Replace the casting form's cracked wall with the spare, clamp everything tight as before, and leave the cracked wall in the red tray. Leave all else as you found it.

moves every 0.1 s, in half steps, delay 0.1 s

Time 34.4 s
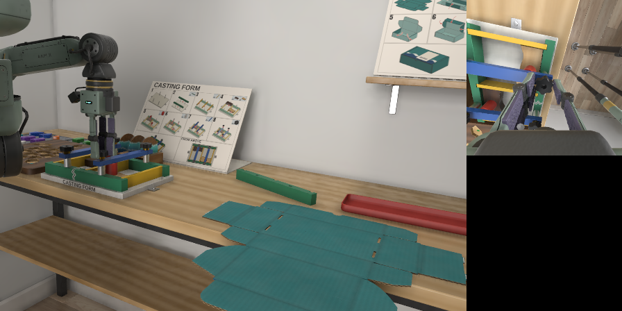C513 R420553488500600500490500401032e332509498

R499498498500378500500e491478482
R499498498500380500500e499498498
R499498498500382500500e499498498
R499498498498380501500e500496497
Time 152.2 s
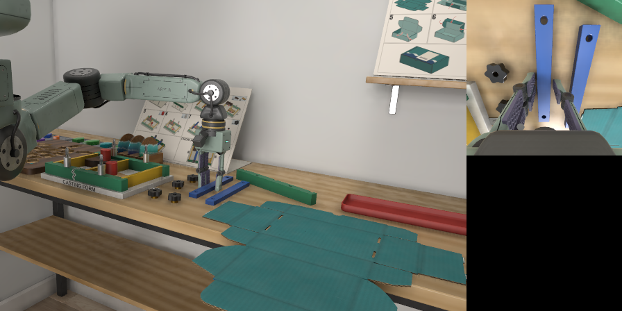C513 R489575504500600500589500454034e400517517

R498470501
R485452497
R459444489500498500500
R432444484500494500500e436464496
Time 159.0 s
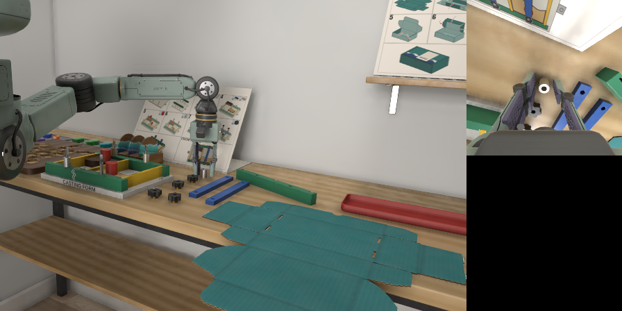C513 R483574532501600500599499487033e393520519

R499468498
R485446497
R460432487e466462491
R437426480e444456490
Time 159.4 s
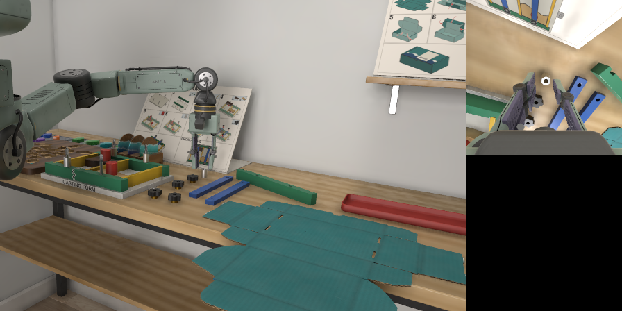C513 R479564531501600500599499487033e390515518

R426428476e430460488
R418434475
R414440473
R407450470
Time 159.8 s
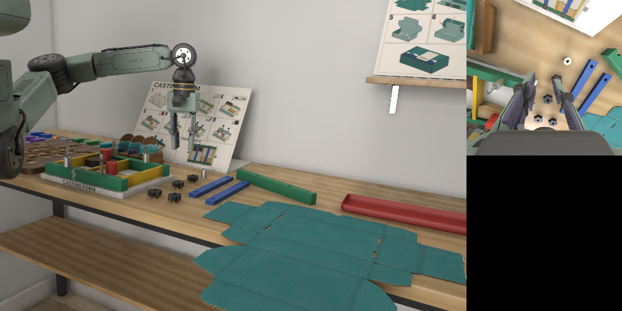C513 R465551526501600501599499487033e378509516

R403466468
R397482468e405494474
R397494468e404500470
R395498467e403508466
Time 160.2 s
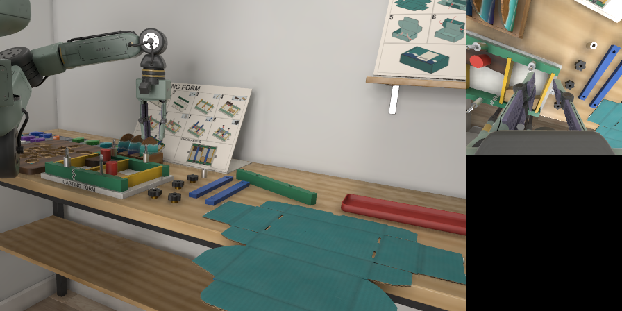C513 R444545519501600501599499487033e359507511

R396500466e407516463
R393502466e404522457
R395502467e409526453
R392500467e408524442
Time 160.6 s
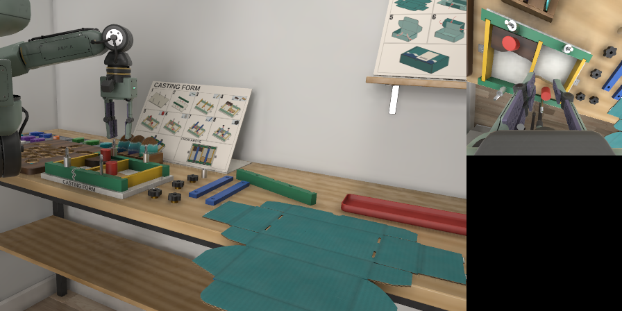C513 R422545512501600501599499487033e338510503

R395500467e408506422
R400504468e413502413
R404510470e419494401
R426522476e441506422
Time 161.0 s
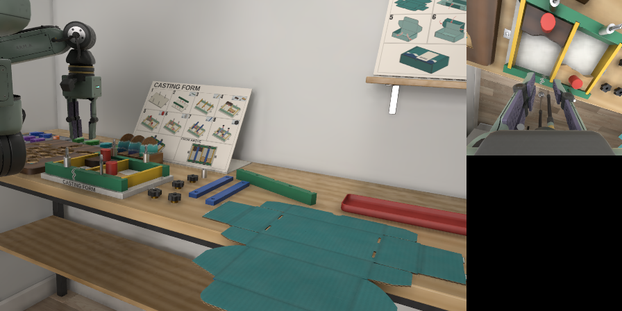C513 R398546504501600501599499487033e314512482

R459540486e464520459
R484556495e480530487
R494566499
R499560498
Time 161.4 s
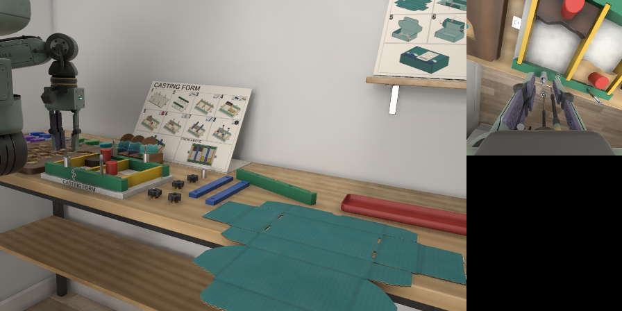C513 R392557503500600500599500487033e308518476

R500544500
R500524500
R500508500
hold
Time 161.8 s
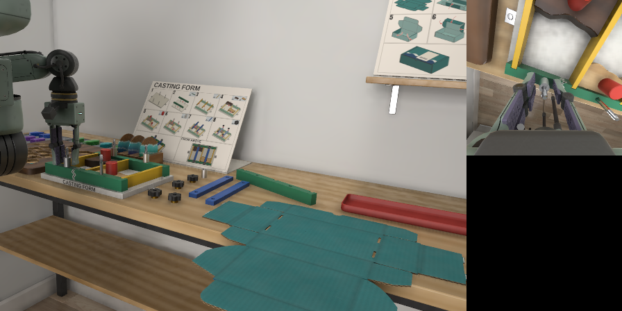C513 R392563502500600500599500487033e308521476

hold
R500500500500500500467
hold
hold
hold
